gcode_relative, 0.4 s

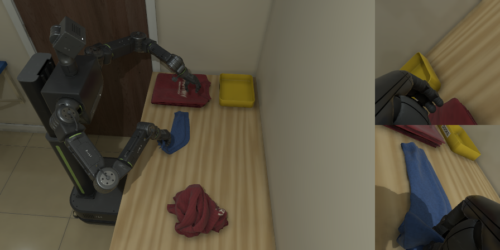R 449 -63 60, -3 -2 -100, 76 65 -4, 1, tips 14 31 105, 18 45 106, 5 44 105, -11 39 102, -23 40 91. L 576 263 133, 0 0 -100, -100 0 0, 37, tips 13 -15 104, 17 -64 105, 3 -64 105, -10 -64 103, -23 -67 91. Base. Camera 641 -969 1265, -5 65 -76, 100 8 1

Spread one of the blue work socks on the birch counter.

T1 G91 G1 X10.1 Y9.5 Z8.8 A-0.5 B1.2 C0.0 S0.0
T2 G91 G1 X0.0 Y0.0 Z0.0 A0.0 B0.0 C0.0 S37.1
